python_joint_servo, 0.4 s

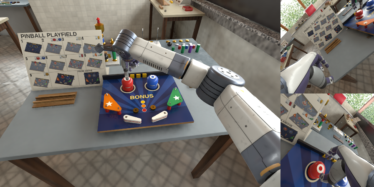R joints 81 11 -73 71 43 -86 65, 695 -19 933, 0 0 -100, 99 -16 0, 54, tips 15 12 124, 23 81 125, 6 82 125, -10 40 66, -21 39 60. L joints -34 70 65 127 84 -87 13, 379 443 1007, 0 0 -100, -99 10 0, 18, tips 15 -24 124, 15 -70 125, 6 -44 74, -10 -40 66, -21 -39 59. Torso joints 615. Base. Head -7 44. Camera 132 -10 1330, 72 -9 -69, -12 -99 0
right.servo_j([1.417, 0.193, -1.275, 1.244, 0.746, -1.499, 1.127])
right.gripper.move(0.054)
right.move_thumb(0.015, 0.012, 0.124)
right.move_index(0.023, 0.081, 0.125)
right.move_middle(0.006, 0.082, 0.125)
right.move_ring(-0.010, 0.040, 0.066)
right.move_little(-0.021, 0.039, 0.060)
left.servo_j([-0.600, 1.220, 1.136, 2.216, 1.463, -1.518, 0.235])
left.gripper.move(0.018)
left.move_thumb(0.015, -0.024, 0.124)
left.move_index(0.015, -0.070, 0.125)
left.move_middle(0.006, -0.044, 0.074)
left.move_ring(-0.010, -0.040, 0.066)
left.move_little(-0.021, -0.039, 0.059)
torso.move(0.615)
base.move(0.000, 0.000, 0.000)
head.move(-0.123, 0.764)

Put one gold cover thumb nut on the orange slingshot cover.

right.servo_j([1.364, 0.358, -1.247, 1.583, 0.801, -1.503, 1.043])
right.gripper.move(0.040)
right.move_thumb(0.015, 0.019, 0.124)
right.move_index(0.023, 0.074, 0.125)
right.move_middle(0.006, 0.075, 0.125)
right.move_ring(-0.011, 0.040, 0.066)
right.move_little(-0.020, 0.039, 0.060)
head.move(-0.125, 0.763)
